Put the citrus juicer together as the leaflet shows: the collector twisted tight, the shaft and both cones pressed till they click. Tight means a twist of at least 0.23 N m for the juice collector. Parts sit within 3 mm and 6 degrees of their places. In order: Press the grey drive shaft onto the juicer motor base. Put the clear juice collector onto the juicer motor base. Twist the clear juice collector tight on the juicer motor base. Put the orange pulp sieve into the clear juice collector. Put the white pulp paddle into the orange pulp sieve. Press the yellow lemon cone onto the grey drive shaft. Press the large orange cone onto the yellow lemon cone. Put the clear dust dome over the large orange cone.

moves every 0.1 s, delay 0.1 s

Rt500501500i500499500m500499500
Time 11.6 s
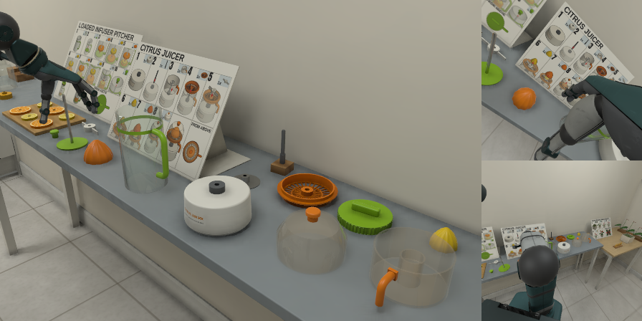C526 R394593507499600501575500566096t515488623i521606624m504606625e313514428

R502497501t500512501i500488501m500488500
R505492504t500511501i500487501
R509487509t500514501i500487501m500488500
R512484515500499500500t500513500i500488500m500488500
R511480523500497500500t500513500i500489500m500488500
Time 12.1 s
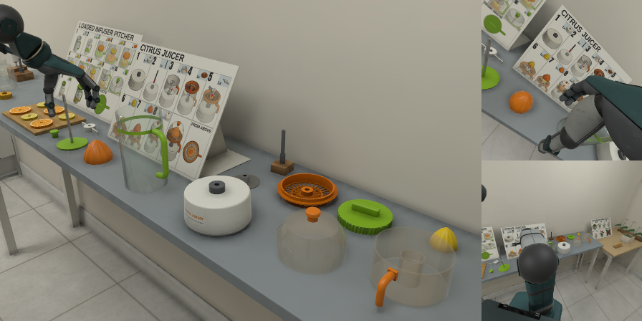C526 R398588510499600501575500567072t515504625i521589626m504592625e316513430

R508474529500495500500t500512500i500490500m500488500
R501470531500494499500t500512500i500489500m500488500
R493469531500492499500t500510500i500489500m500488500
R487471526500492500500t500508500i500495500m500495500
R484474520500494500500t500502500i500496500m500495500
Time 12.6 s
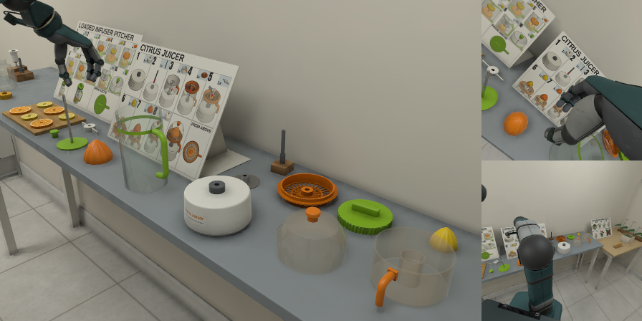C526 R397573525500600499566500575038t515520624i521573626m504574625e322513435

R486478514501496500500t500502500
R491482508501497500500t500504499i500494499m500497499
R495489504t500501500i500498500m500499500
R498496502i500501500
Rt500499500i500502500
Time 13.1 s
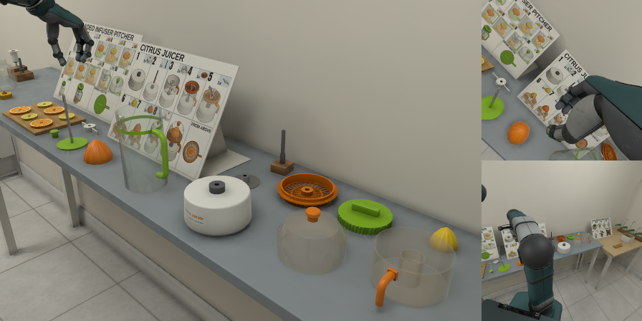C526 R393566529500600500563500578033t515522624i521570625m504571625e322513435

hold
R500500500
B500500497
B500500491
B500500481
B500500471
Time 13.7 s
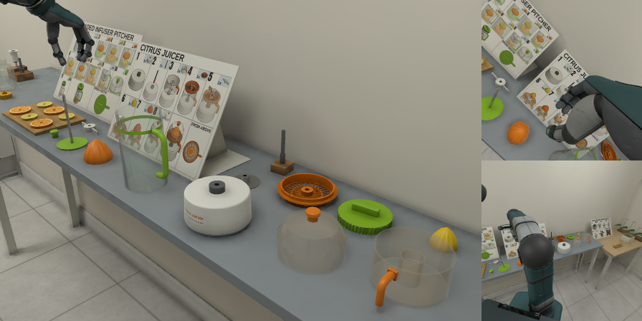C526 R394566528500600500564500577034t515522624i521571625m504571625e322513435

R500500499 B500500462
B500500454
R501500499 B500500446
B500500439
B500500432
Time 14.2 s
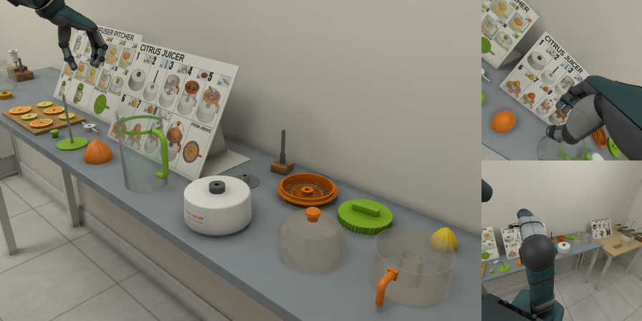C526 R408566513500600500576500565034t515522624i521571625m504571625e321513433

B500500427
B500500423
B500500420
R500500499500500500500 B500500417
B500500416
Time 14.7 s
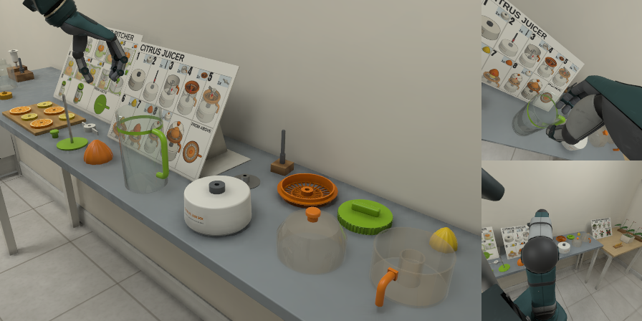C526 R425566483500600500591500542034t515522624i521571625m504571625e320513430

B500500416
B500500418
B500500419
B500500422
B500500427
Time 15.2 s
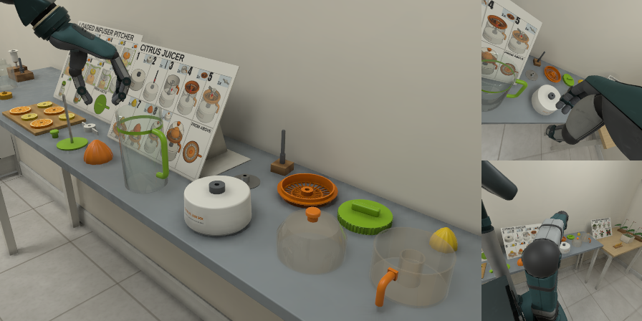C526 R434566446500600500599500513034t515522624i521571625m504571625e317513427

B500500433
B500500439
B500500447
B500500455
R500500500 B500500463
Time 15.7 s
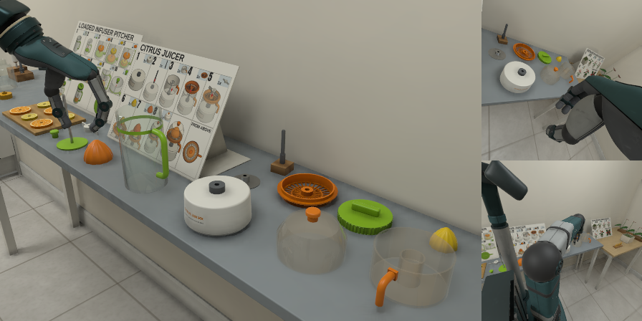C526 R432566418500600500600500490034t515522624i521571625m504571625e315513426

B500500471
R500500501 B500500481
B500500491
R500499501 B502500501
B508500511
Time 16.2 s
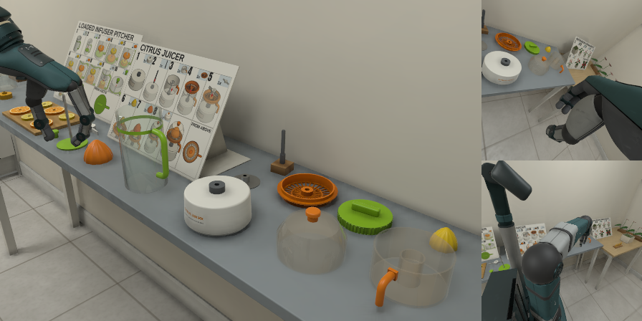C526 R431566409500600500598500483034t515522624i521571625m504571625e314513426

B516500523
R501501499 B523501534
B529501544
B536502552
R501500500 B542502560
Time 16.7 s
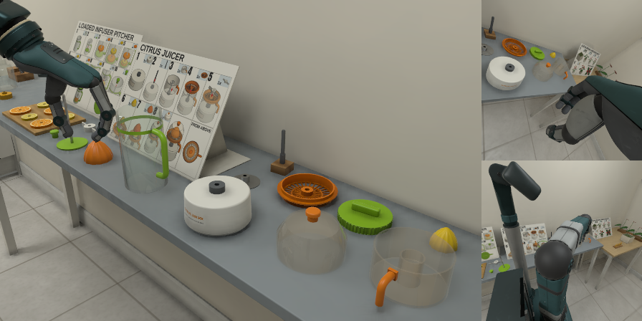C526 R440566414500600500600500494034t515522624i521571625m504571625e324513416

B547503567
R500500501 B550503573
B553504577
B556504580
B557504581
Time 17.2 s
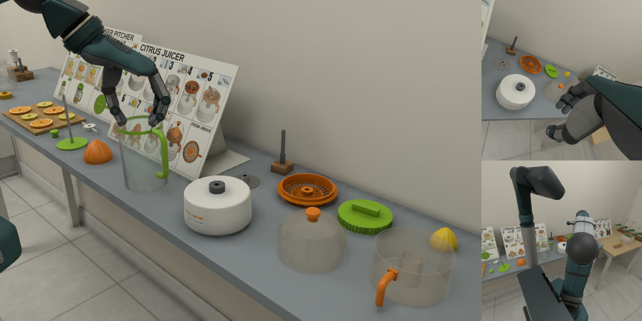C526 R459566430500600500598500520034t515522624i521571625m504571625e347513401

B557504581
B556505581
R500500501 B553504577
B550504571
B547503566
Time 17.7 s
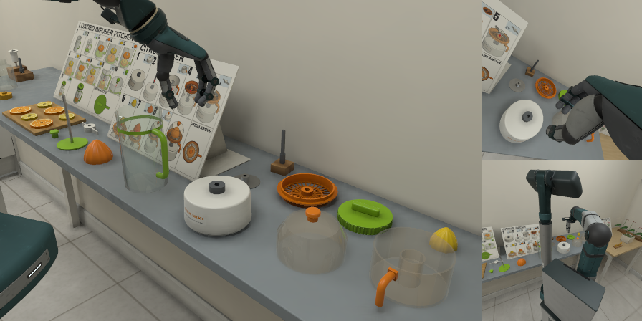C526 R475566452500600500588500548034t515522624i521571625m504571625e376513393

B543503560
B536502551
R499500500 B530502542
B523502533
B516501522
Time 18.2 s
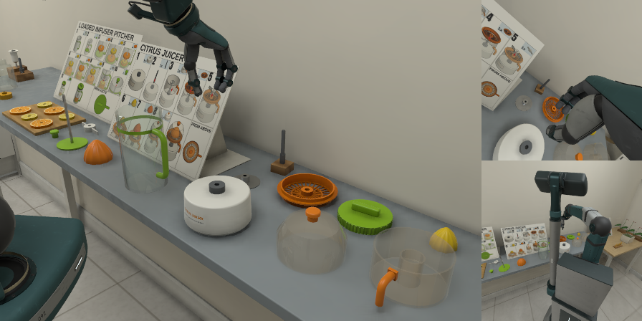C526 R482566470500600500577500564034t515522624i521571625m504571625e395513391

B509501511
R500499499
hold
hold
hold
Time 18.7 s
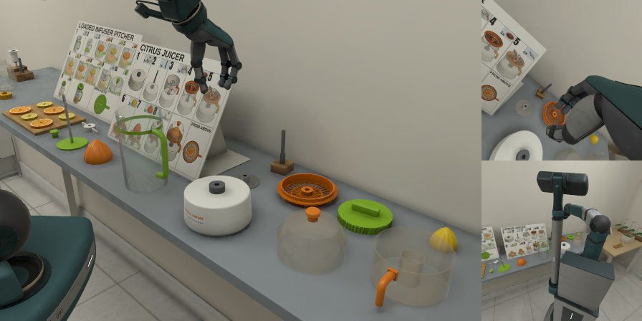C526 R483566472500600500575500566034t515522624i521571625m504571625e398513392

hold
B500500500
Rt500496501i500505501m500502500
Rt500486502i501516502m500511501
Rt500477502i502528501m501523502
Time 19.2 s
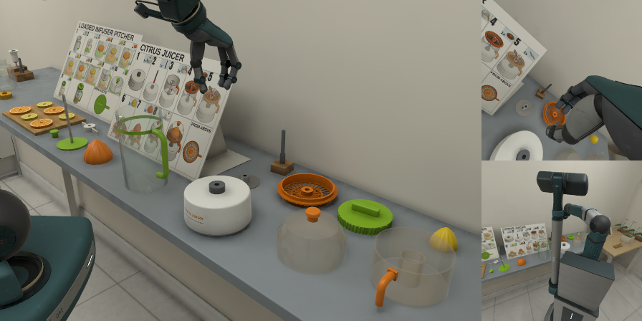C526 R483566472500600500575500566042t515518625i521577626m504574626e398513392

Rt500471498i502528498m502527501
Rt500478497i502517498m502525499
Ri501508498
Rm501507498
hold
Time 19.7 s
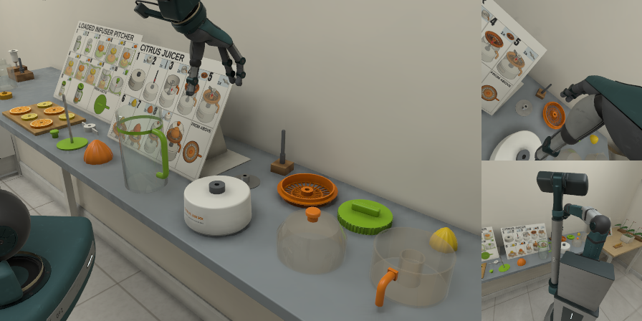C526 R483566472500600500575500566096t515489623i524604625m506606626e398513392

R500499500t500506501i500494500m500495499
R500493501t500515501i500488500m500488500
R499485504500499500500t500515501m500488500
R498479512500497500500t500512500i500489500m500487500
R498477521500496500500t500511500i500487500m500488500
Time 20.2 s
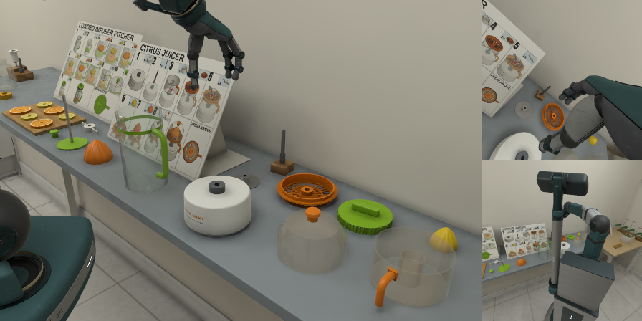C526 R483560474500600500574500568074t515504625i524591625m506593625e399513392

R501482533500495500500t500512500i500487500m500488500
R505491542500494500500t500513500i500488500m500488500
R512503547500494500500t500511500i500489500m500488500
R518513547500496500500t500508500i500495500m500489500
R524522542t500502500i500496500m500495500
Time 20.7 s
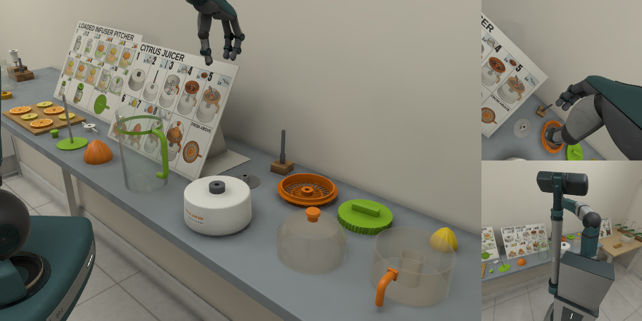C526 R488558495500600499567501574039t515520625i524573625m506574625e412514406

R528527537t500503500i500498500m500497500
R532531529501501499500t500505499i500496500m500498500
R535534523501502499500t500502500i500499500m500499500
R537537516501503500500t501506498i500497499m500496499
R537539511501504500500t500499500i500501500m500501500
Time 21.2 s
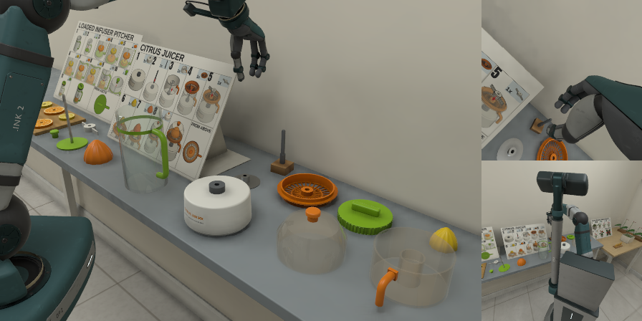C526 R505574510499600499568501573031t515524624i523570625m506571625e427521422

R535541506501504499500m500501500
R532541502501504499500
R525539500
R518535499500502499500
R511528499
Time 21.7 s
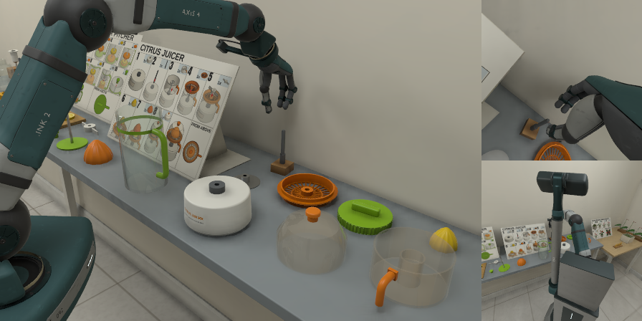C526 R519595512500600500572500569033t515523624i524571625m506572625e438528429

R505520499
R502511499
hold
hold
hold
R504504503
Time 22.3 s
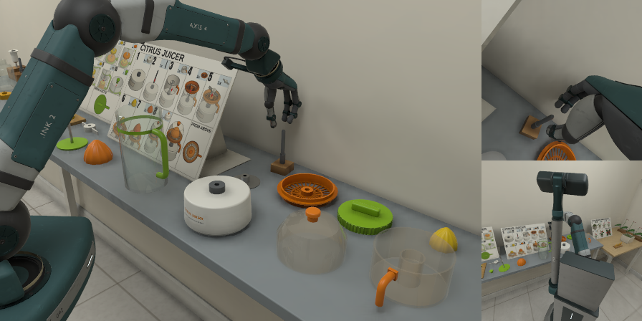C526 R520600512500600500573500569033t515523624i524571625m506572625e439530430

R508510505
R507521505
R502529502
R499535500
R500535499
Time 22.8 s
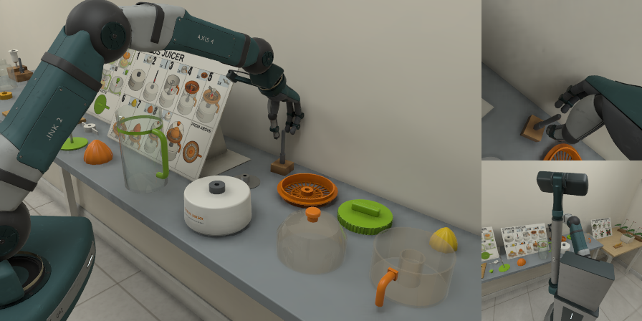C526 R523612514500600500573500569033t515523624i524571625m506572625e442534433

R500531499
R500524500
R500516500
R500511500
R500505500
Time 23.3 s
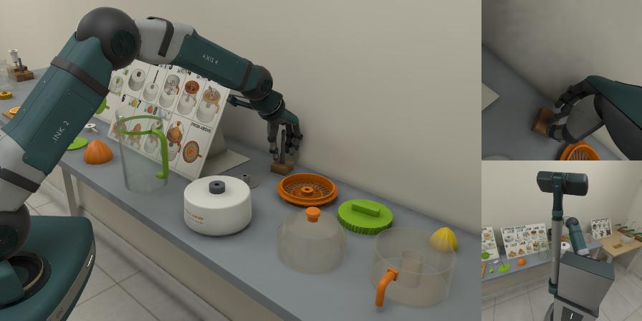C526 R523624514500600500573500569033t515523624i524571625m506572625e445537436

hold
hold
Rt500504500i500495500m500496500
hold
Rt500504500m500496500
Rt500504500i500495500m500496500
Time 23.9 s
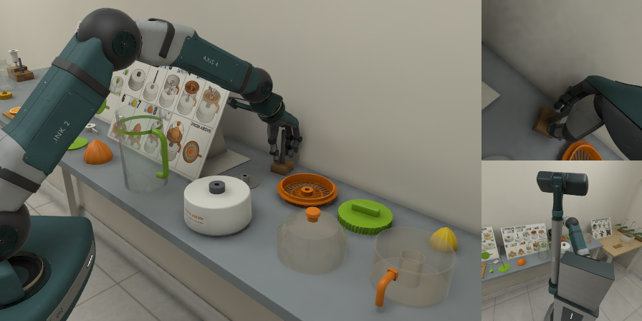C526 R523624514500600500573500569026t515527624i524566625m506568625e445537436

Ri500495500m500496500
Rt500503500i500495500m500496500
Rt500503500i500495500m500495500
Rt500503500i500495500m500496500
Rt500504500i500495500m500495500
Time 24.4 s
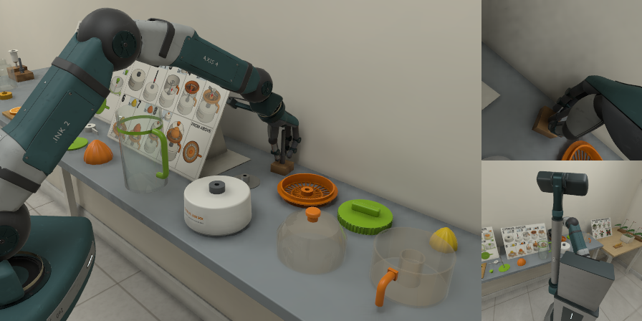C526 R523624514500600500573500569015t515531624i524559625m506561625e445537436

Rt500504500i500495500m500495500
Rt500504500i500495500m500495500
Rt500499500i500499500m500495500
Rt500501500i500498500m500499500
Rt500506499i499497499m500499499
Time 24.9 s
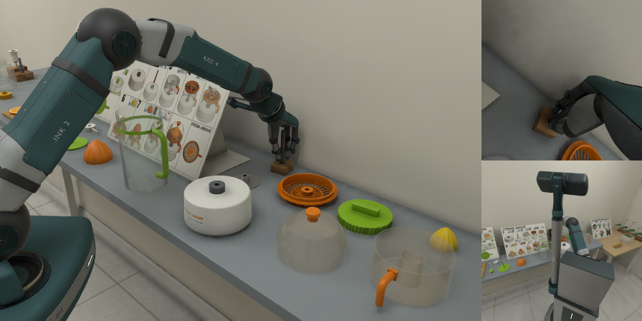C526 R523624514500600500573500569009t515532625i524556626m506556626e445537436

Rt501511497i499495498m500498498
Rt501509497i499496498
R500499499t501509497i499495498m500496498
R500494499
R500488500
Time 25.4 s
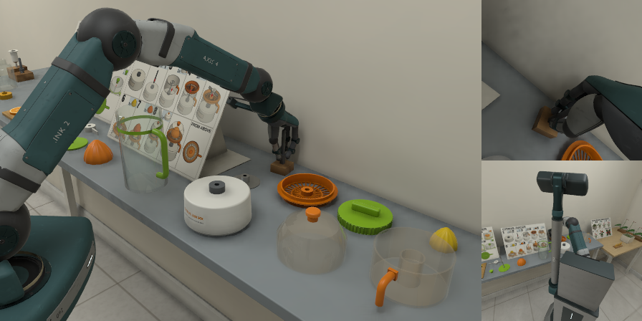C526 R523623514500600500573500569007t515534624i524555626m507557625e445536435

R500484500i499494498
R499482499m499495498
R498480497t501509498
R495477493500501500500
R488476483
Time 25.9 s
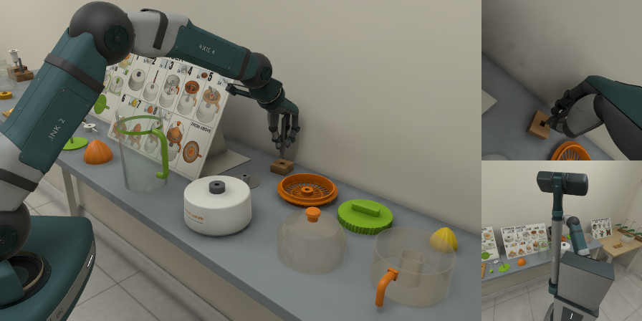C526 R522613512500600500573500568006t515534624i524554625m506556625e442533433

R481475473500502500500t501510497
R475475464
R472477459500502501500t501511497i498494498m500495498
R470479457499502501500
R469480456499503501500
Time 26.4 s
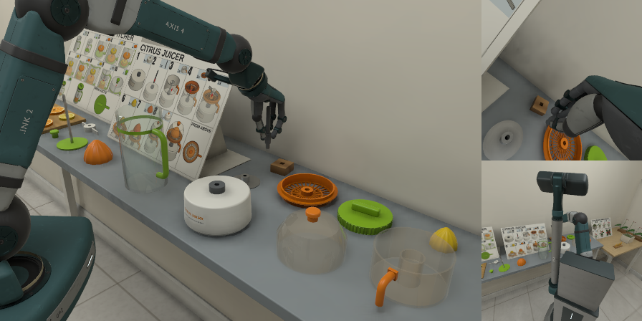C526 R509601494500600500575499566006t515535624i524554626m506556625e427519417

R469482455499503501500
R468484454499503501500
R468487454499503500500
R469490455499504500500
R473495459499504501500
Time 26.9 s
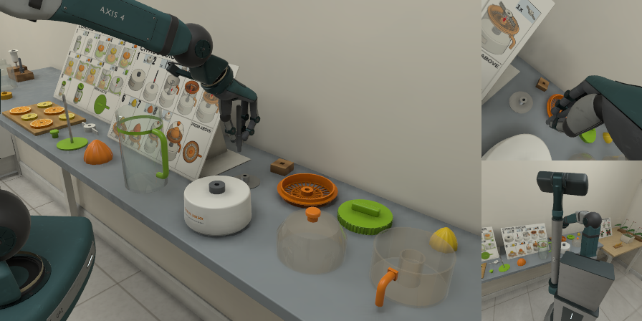C526 R492593471501600501579499561006t515535624i524554626m506556625e405513398

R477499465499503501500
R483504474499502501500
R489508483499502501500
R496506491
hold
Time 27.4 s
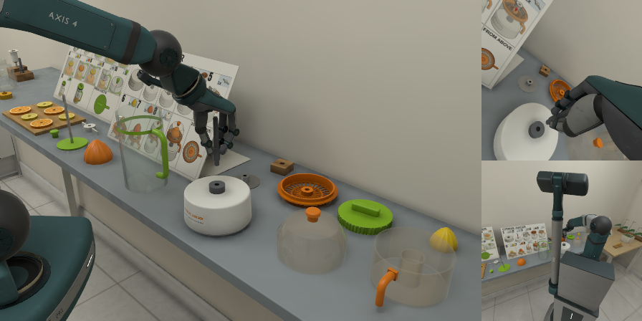C526 R484595459500600500581500558006t515535624i524554626m506556625e395513390

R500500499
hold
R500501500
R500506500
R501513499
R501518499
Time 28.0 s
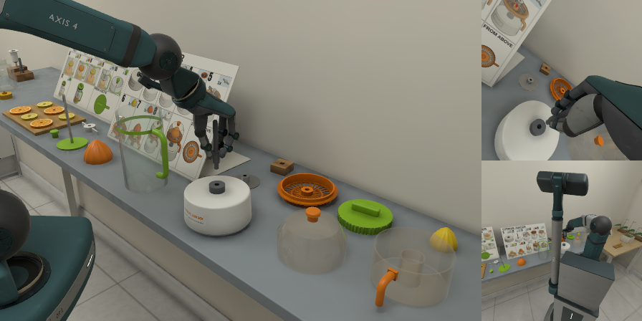C526 R484598458500600500581501558006t515535624i524554626m506556625e396513391

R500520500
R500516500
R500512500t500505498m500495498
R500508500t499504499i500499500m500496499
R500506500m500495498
